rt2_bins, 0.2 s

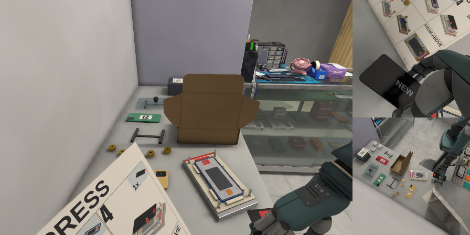R 33 496 85, -5 4 -100, 4 100 4, 66, tips 13 8 125, 22 89 126, 3 90 126. Base. Camera -132 716 452, 87 -12 -49, -13 -99 1

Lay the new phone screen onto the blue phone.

0 129 127 128 128 129 128 117 128 128 128 128 128 128 128 128 128 128 128 128
